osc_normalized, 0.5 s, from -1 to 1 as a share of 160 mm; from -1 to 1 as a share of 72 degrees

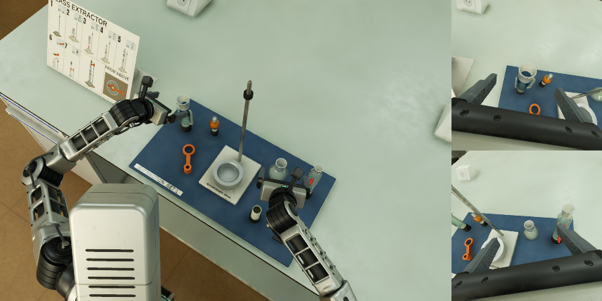R 557 -91 234, 75 27 -60, 33 -94 0, 110. L 587 330 226, 76 -7 -65, -10 -100 0, 110. Camera 81 -161 1193, 42 23 -88, 53 -85 3

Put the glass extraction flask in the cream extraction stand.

[0.193, 0.074, -0.348, 0.006, -0.001, -0.007, -0.41, 0.000, 0.000, 0.000, 0.000, 0.000, 0.000, -1.00]
